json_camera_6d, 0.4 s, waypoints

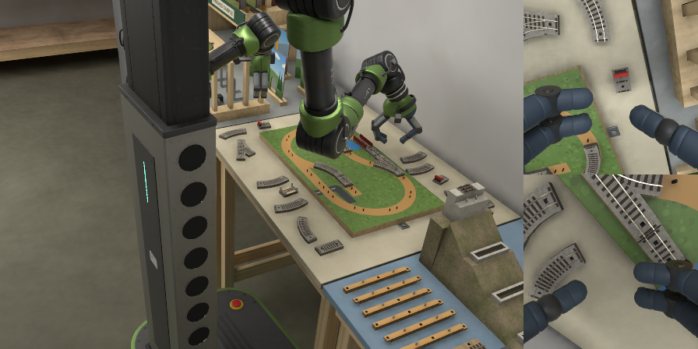R 382 -95 1531, -3 83 56, -98 -12 13, 36, tips 0 -27 129, 12 26 131, -12 26 131. L -8 -246 1610, -4 83 55, -5 -56 83, 28, tips 0 23 130, 12 -22 131, -12 -22 131. Base. Camera 1663, 4 -83 -55
{"right": {"position": [0.382, -0.095, 1.531], "rotation": [-0.175, 0.544, -0.821, -0.984, -0.120, 0.131], "gripper": 0.036, "thumb": [0.000, -0.027, 0.129], "index": [0.012, 0.026, 0.131], "middle": [-0.012, 0.026, 0.131]}, "left": {"position": [-0.008, -0.246, 1.610], "rotation": [-0.998, -0.008, -0.061, -0.046, -0.556, 0.830], "gripper": 0.028, "thumb": [0.000, 0.023, 0.130], "index": [0.012, -0.022, 0.131], "middle": [-0.012, -0.022, 0.131]}, "base": [0.000, 0.000, 0.000]}

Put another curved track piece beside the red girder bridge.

{"right": {"position": [0.439, -0.086, 1.541], "rotation": [-0.743, 0.344, -0.574, -0.668, -0.420, 0.614], "gripper": 0.036, "thumb": [0.000, -0.027, 0.129], "index": [0.012, 0.026, 0.131], "middle": [-0.012, 0.026, 0.131]}, "left": {"position": [-0.008, -0.245, 1.610], "rotation": [-0.999, -0.016, -0.052, -0.033, -0.563, 0.826], "gripper": 0.027, "thumb": [0.000, 0.023, 0.130], "index": [0.012, -0.022, 0.131], "middle": [-0.012, -0.022, 0.131]}, "base": [0.000, 0.000, 0.001]}
